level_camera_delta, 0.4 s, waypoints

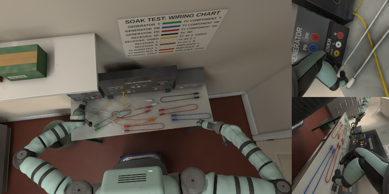R 334 1093 166, 8 91 40, -98 0 18, 8, tips 14 25 91, 15 54 92, 5 37 62. L -398 1189 273, -40 91 9, -22 1 -98, 3, tips 15 -28 90, 15 -48 91, 5 -38 54. Base. Camera 1218, 0 96 28, 100 0 0

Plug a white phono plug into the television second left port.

R500500500500500500499t500500500i500500500m500500500 L510493501495517504497t500494498i501506498m500500499 B500500500
